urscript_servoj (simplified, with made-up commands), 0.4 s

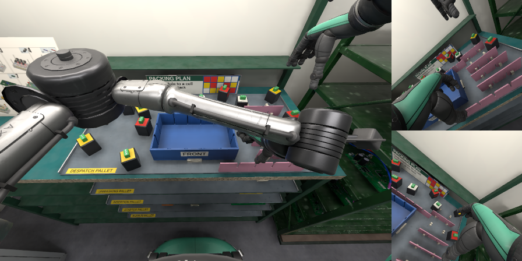R joints 129 73 -103 115 -98 76 -137, 490 -283 275, 0 0 -100, 100 0 0, 96, tips 15 -12 123, 21 106 124, 4 106 125, -13 107 122, -28 104 102. L joints 96 -5 -92 107 51 -103 108, 352 -162 135, 8 0 -100, -100 0 -8, 54, tips 15 -12 124, 24 -79 126, 6 -82 125, -10 -40 66, -21 -39 60. Torso joints 270. Base. Head -1 43. Camera 124 -1 462, 66 -1 -75, -1 -100 0
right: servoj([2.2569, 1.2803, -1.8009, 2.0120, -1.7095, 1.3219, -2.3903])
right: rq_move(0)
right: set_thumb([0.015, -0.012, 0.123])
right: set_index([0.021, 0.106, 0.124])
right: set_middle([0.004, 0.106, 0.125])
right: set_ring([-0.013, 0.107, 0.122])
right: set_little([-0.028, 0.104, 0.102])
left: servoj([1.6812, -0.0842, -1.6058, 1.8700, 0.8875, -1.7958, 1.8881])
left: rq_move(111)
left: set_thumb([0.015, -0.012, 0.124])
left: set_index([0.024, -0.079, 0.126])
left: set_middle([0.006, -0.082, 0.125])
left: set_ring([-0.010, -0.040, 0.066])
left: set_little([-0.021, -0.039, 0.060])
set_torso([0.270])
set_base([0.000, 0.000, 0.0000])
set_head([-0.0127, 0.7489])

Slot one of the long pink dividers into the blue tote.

right: servoj([2.2605, 1.2806, -1.7983, 2.0126, -1.7074, 1.3256, -2.3908])
left: servoj([1.6240, -0.1005, -1.6684, 1.8790, 0.8307, -1.7875, 1.9350])
left: rq_move(188)
left: set_thumb([0.015, -0.027, 0.124])
left: set_index([0.024, -0.066, 0.126])
left: set_middle([0.006, -0.068, 0.125])
left: set_ring([-0.010, -0.040, 0.067])
left: set_little([-0.021, -0.038, 0.061])
set_torso([0.269])
